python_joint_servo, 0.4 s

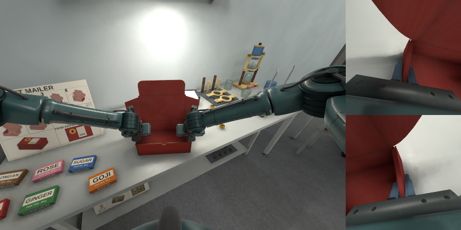R joints 102 20 -125 99 59 -54 93, 548 -78 27, 54 2 -84, 4 -100 0, 10. L joints 100 31 -123 103 54 -56 92, 554 143 27, 55 3 -83, 5 -100 1, 9. Torso joints 291. Base. Camera 116 -2 473, 80 -1 -60, -2 -100 0
right.servo_j([1.782, 0.356, -2.179, 1.729, 1.024, -0.937, 1.620])
right.gripper.move(0.010)
left.servo_j([1.753, 0.541, -2.151, 1.789, 0.946, -0.972, 1.611])
left.gripper.move(0.009)
torso.move(0.291)
base.move(0.000, 0.000, 0.000)

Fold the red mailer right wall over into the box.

right.servo_j([1.781, 0.356, -2.179, 1.727, 1.025, -0.936, 1.618])
right.gripper.move(0.026)
left.gripper.move(0.026)
